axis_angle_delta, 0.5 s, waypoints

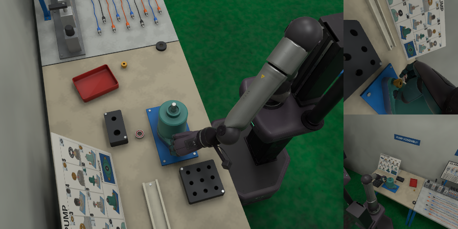R 481 135 927, 6 -50 -87, 99 16 -2, 25, tips 15 19 125, 15 75 125, 6 44 74, -10 40 66, -21 39 60. Base. Camera 686 576 2022, -17 -46 -87, -96 28 4

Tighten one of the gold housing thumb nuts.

position: -0.1 0.1 0.0; rotation: -0.79 -0.16 -0.60 12.6; thumb: 0.0 -0.1 0.0; index: 0.0 0.1 0.0; middle: 0.0 0.0 0.0; ring: 0.0 0.0 0.0; little: -0.1 0.0 0.0
base: 0.0 0.0 0.0
